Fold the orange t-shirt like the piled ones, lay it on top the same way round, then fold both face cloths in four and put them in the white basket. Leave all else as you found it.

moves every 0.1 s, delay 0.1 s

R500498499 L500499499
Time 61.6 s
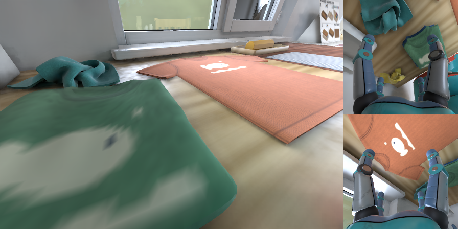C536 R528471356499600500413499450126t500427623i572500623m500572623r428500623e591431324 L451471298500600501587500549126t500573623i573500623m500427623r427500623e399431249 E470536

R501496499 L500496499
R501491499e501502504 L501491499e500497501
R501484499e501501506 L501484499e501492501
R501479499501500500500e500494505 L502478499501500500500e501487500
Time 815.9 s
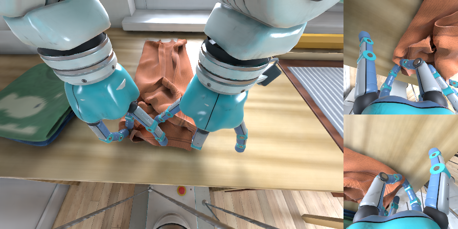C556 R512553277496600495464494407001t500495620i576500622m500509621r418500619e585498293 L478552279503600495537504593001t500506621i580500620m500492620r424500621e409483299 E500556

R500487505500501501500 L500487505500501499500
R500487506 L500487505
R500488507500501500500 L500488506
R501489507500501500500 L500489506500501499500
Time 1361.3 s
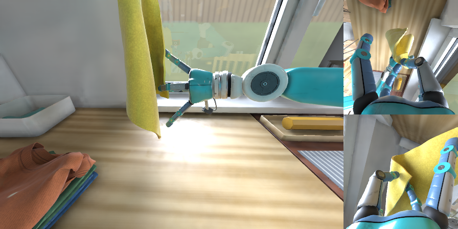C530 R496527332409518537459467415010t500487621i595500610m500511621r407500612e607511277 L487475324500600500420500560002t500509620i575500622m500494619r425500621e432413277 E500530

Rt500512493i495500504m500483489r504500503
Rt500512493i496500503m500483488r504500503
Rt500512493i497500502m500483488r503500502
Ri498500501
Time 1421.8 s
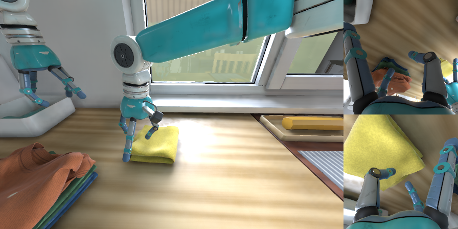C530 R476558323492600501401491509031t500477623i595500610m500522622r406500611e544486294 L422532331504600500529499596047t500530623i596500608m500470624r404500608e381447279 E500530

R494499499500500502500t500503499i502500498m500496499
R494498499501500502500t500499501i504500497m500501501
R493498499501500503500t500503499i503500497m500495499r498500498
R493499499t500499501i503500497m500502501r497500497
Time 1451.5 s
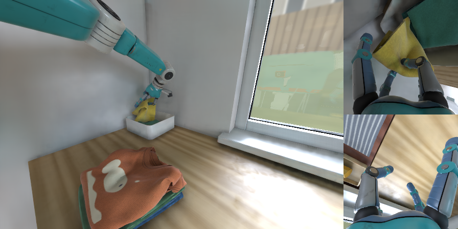C518 R595537244499600500436500577045t500470623i596500609m500529623r407500611e626465181 L468537419450578538565563457008t500509620i576500622m500488621r425500622e455471342 E538518

L506501494497503497500
L505502494497503497500
L505502494497503497500
L505502495498502497500
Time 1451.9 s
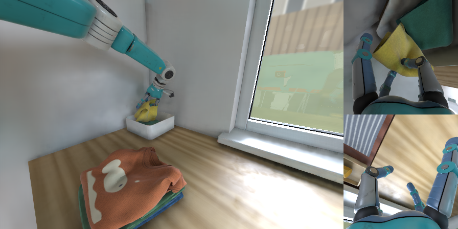C518 R595537244499600500436500577045t500470623i596500609m500529623r407500611e627465181 L471538416455581537565558451008t500509620i576500622m500488621r425500622e453470343 E538518

L504501496498502498500
L503501496498502498500
L502501497
L500500499499501499500
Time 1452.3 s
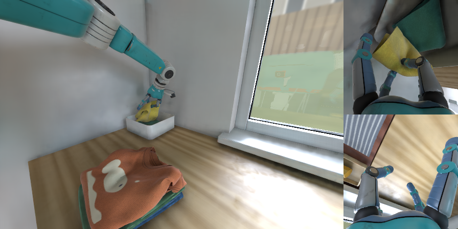C518 R595537244499600500436500577045t500470623i596500609m500529623r407500611e627465181 L473539415459584536566555448008t500509620i576500622m500489621r425500622e452469343 E538518

hold
L499498499
hold
hold
hold
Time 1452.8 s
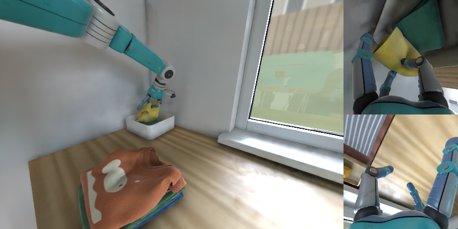C518 R595537244499600500436500577045t500470623i596500609m500529623r407500611e627465181 L473540414459584535566554447008t500509620i576500622m500489621r425500622e452469343 E538518

hold
L500499499
L501500498
L502502497499501500500
L502504497
L502505497498501499500
L503505497498502498500
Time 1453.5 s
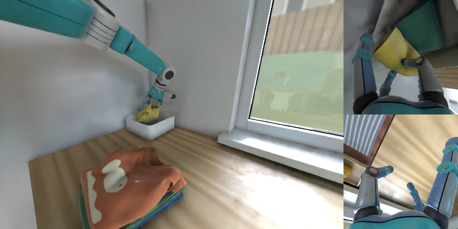C518 R595537244499600500436500577045t500470623i596500609m500529623r407500611e627465181 L474541414459584535565554446008t500509620i576500622m500489621r425500622e452470343 E538518

L503505497498502498500
L502506496
L502506497499501499500
L502506497499502499500
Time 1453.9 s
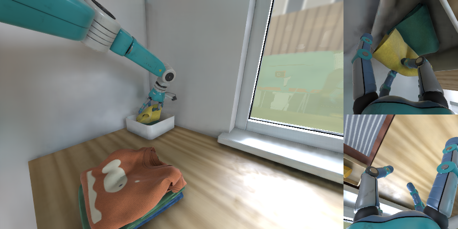C518 R595537244499600500436500577045t500470623i596500609m500529623r407500611e627465181 L475544413462586533565551444008t500510620i576500622m500489621r425500622e452471343 E538518

L502506497498502499500
L501506498499502499500
L501506498499502499500
L500505498
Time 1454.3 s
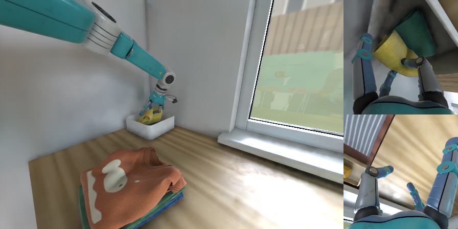C518 R595537244499600500436500577045t500470623i596500609m500529623r407500611e627465181 L476547412464587533565549441008t500510620i576500622m500489620r425500622e452473343 E538518

L500503499
L500502499500501499500
hold
hold
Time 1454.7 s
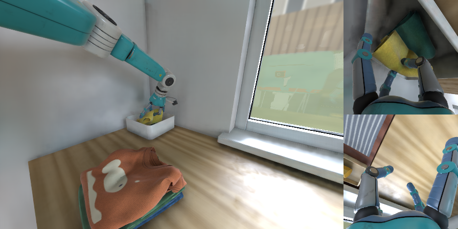C518 R595537244499600500436500577045t500470623i596500609m500529623r407500611e626465181 L477550411465588532564548440008t500510620i576500622m500489620r425500622e452474343 E538518

hold
L502498498
L503499497499501499500
L504499496
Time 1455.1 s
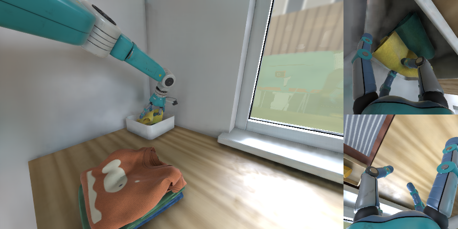C518 R595537244499600500436500577045t500470623i596500609m500529623r407500611e627465181 L477550411466588532564547440008t500510620i576500622m500489620r425500622e452474343 E538518

L504499496499501499500
L504499496499501499500
L504499496499500499500
L504499496498500498500
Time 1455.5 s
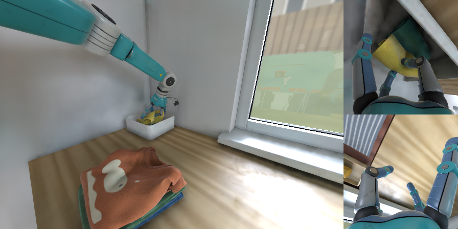C518 R595537244499600500436500577045t500470623i596500609m500529623r407500611e627465181 L479550410467589531564545438008t500510620i576500622m500489620r425500622e452474343 E538518

L504499496
L502499497498500498500t500491495i505500497m500516491r494500497
L502498498497501497500t500502500i512500493m500502499r486500492
L501497498497501496500t500509502i517500490m500492502r483500490
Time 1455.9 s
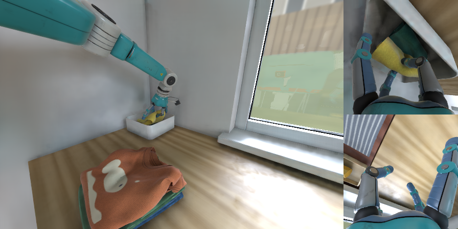C518 R595537244499600500436500577045t500470623i596500609m500529623r407500611e627465181 L481551408470591529565541437009t500511621i578500621m500489621r422500620e452474343 E538518

L501497497497500496500t500509502i512500492m500491502r486500490
L502497497497500497500t500511502i510500493m500487502r490500493
L502497498497500497500t500507501m500492501
L502497498497500497500t500506500m500493500
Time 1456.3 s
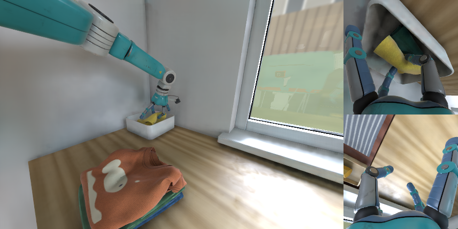C518 R595537244499600500436500577045t500470623i596500609m500529623r407500611e627465181 L482550407475594524567535434032t500523623i594500611m500478623r405500610e451474343 E538518

L501497497497499497500
L501497497497500497500t500504500i501500499m500496500
L501497497497500497500t500504500m500496500
L502497497497500497500t500505500m500495500
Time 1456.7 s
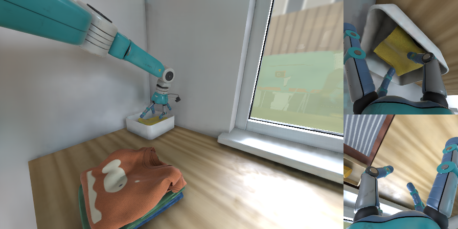C518 R595537244499600500436500577045t500470623i596500609m500529623r407500611e627465181 L483549406479596520568529433042t500528623i596500609m500473623r403500608e450474343 E538518

L502497498497500497500t500503500
hold
hold
hold
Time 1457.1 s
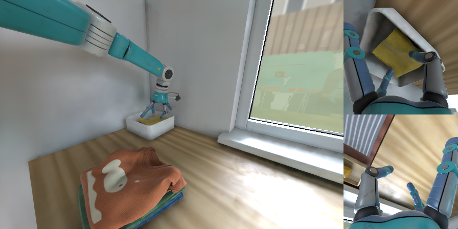C518 R595537244499600500436500577045t500470623i596500609m500529623r407500611e627465181 L483549406482597517569524432050t500531623i596500608m500468623r403500608e450474343 E538518

L500494499499500499500t500501500m500499500
L499490499499500498500t500502500m500498500
L497485499498500497500
L495482499497500496500t500502500m500498500
L494479499496500495500
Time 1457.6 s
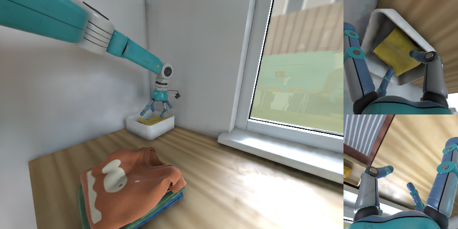C518 R595537244499600500436500577045t500470623i596500609m500529623r407500611e627465181 L483546406485598515570521432053t500533623i596500608m500467623r404500608e448472344 E538518

L493477499495500494500t500502500m500498500
L492476499494500494500
L490477500495500494500t500502500m500498500
L490479499495500495500
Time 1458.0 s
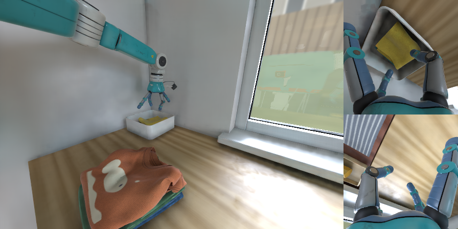C518 R595537244499600500436500577045t500470623i596500609m500529623r407500611e627465181 L481537405493599508571510430057t500535623i596500608m500465623r404500608e443468344 E538518

L490482499495500496500
L492486499497499497500m500499500
L494490499498499498500
L497494499
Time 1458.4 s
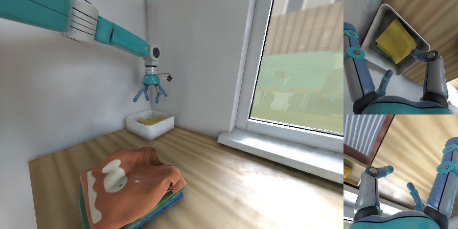C518 R595537244499600500436500577045t500470623i596500609m500529623r407500611e627465181 L477529405499600501572502430059t500536623i596500608m500464623r404500608e439466343 E538518

hold
hold
Rt500499500m500502500 L499497495t500501500m500499500
Rt500496500m500504500 L499496490t500503500m500497500
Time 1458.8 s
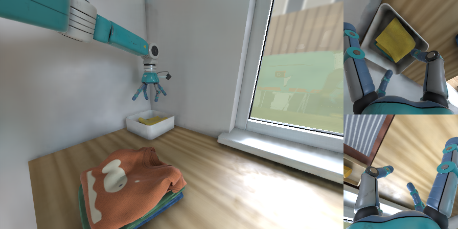C518 R595537244499600500436500577045t500470623i596500609m500529623r407500611e627465181 L476528405500600500572500430060t500536623i596500608m500464623r404500608e439466343 E538518

Rm500504500 L499495484
Rt500497500m500503500 L499495480t500504500m500496500
Rt500496500m500505500 L499493476
Rm500504500 L499492474t500504500m500496500
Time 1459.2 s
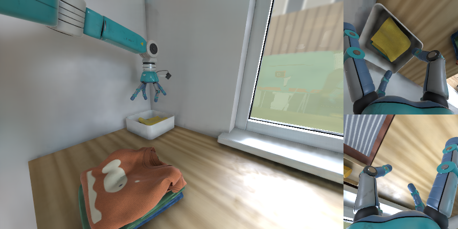C518 R595537244499600500436500577053t500467623i596500609m500533623r407500611e627465181 L476527399500600500572500431065t500539623i596500608m500461623r404500608e432462342 E538518

Rt500494500m500507500 L499492472t500504500m500496500e480486493
Rt500497500m500503500 L499493471499501499500m500496500e482487493
Rt500493500m500507500 L500492472t500504500m500496500
Rt500497500m500504500 L499492472m500496500
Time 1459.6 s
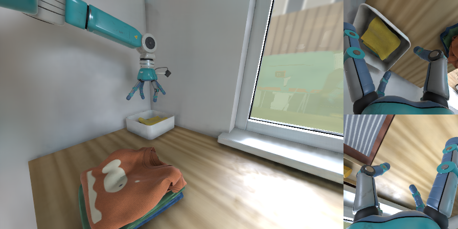C518 R595537244499600500436500577064t500461623i596500609m500539623r406500611e627465181 L476524387500600501571500430074t500544623i596500608m500457623r404500608e423456339 E538518

Rt500492500m500508500 L499492472t500504500m500495500
Rt500497500m500504500 L500492472t500504500
Rt500493500m500507500 L500492475t500504500m500496500
Rt500496500m500504500 L499493479t500504500m500496500
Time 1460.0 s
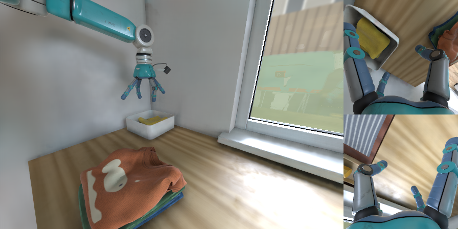C518 R595537244499600500436500577077t500455623i596500609m500545623r406500611e627465181 L475521376501600500571500430083t500548623i596500608m500452623r404500608e416453336 E538518

Rt500495500m500506500 L499495484t500502500
L500497488
Rt500498500 L500498493
hold
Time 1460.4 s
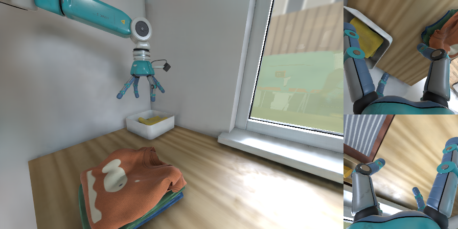C518 R595537244499600500436500577088t500449623i596500609m500551623r406500611e627465181 L475520368500600500571500430090t500551623i596500608m500448623r404500608e412452335 E538518

Rr497500497
hold
hold
hold
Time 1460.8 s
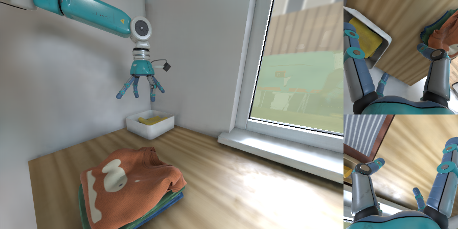C518 R595537244499600500436500577089t500449623i596500609m500552623r406500611e627465181 L475519368501600500571500430090t500551623i596500608m500448623r404500608e412452335 E538518

hold
hold
hold
hold
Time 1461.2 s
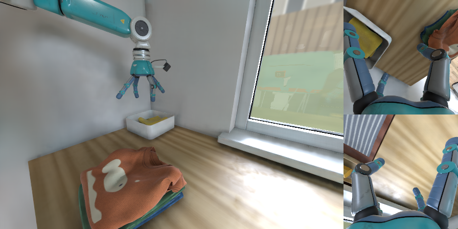C518 R595537244499600500436500577089t500449623i596500609m500552623r406500611e627465181 L475519368501600500571500430090t500551623i596500608m500448623r404500608e412452335 E538518

done
